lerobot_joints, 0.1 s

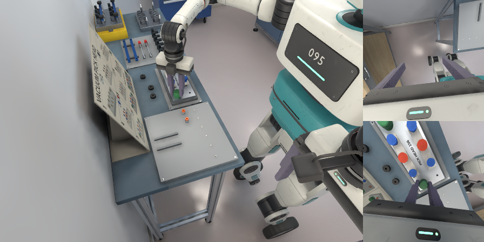R joints 87 64 -92 112 -93 87 -4, 417 -304 39, 0 0 -100, -78 62 0, 29. L joints 144 61 -116 119 -58 98 -126, 340 275 249, 0 0 -100, 0 -100 0, 128. Torso joints 363. Base. Camera 568 323 653, -16 -60 -78, -95 30 -4
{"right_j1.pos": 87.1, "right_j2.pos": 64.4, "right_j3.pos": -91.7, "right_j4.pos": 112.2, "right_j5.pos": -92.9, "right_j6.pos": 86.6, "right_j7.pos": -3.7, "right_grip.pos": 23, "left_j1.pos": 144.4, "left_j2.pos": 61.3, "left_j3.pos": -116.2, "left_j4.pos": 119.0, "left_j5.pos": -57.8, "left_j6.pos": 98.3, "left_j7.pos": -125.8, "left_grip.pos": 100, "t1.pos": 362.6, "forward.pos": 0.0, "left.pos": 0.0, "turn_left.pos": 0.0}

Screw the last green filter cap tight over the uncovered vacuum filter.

{"right_j1.pos": 87.9, "right_j2.pos": 64.3, "right_j3.pos": -92.7, "right_j4.pos": 112.1, "right_j5.pos": -92.6, "right_j6.pos": 86.2, "right_j7.pos": 23.2, "right_grip.pos": 16, "left_j1.pos": 144.4, "left_j2.pos": 61.3, "left_j3.pos": -116.2, "left_j4.pos": 119.0, "left_j5.pos": -57.8, "left_j6.pos": 98.3, "left_j7.pos": -125.8, "left_grip.pos": 100, "t1.pos": 362.9, "forward.pos": -0.2, "left.pos": 0.0, "turn_left.pos": 0.0}
